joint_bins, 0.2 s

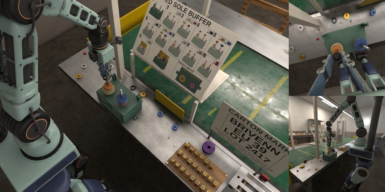R joints -9 17 8 123 -3 40 19, 401 111 217, 0 0 -100, 1 -100 0, 27. Torso joints 398. Base. Camera 36 -508 1060, 40 41 -82, 72 -70 0

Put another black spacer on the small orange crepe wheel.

127 140 126 131 125 113 130 32 128 128 128 128
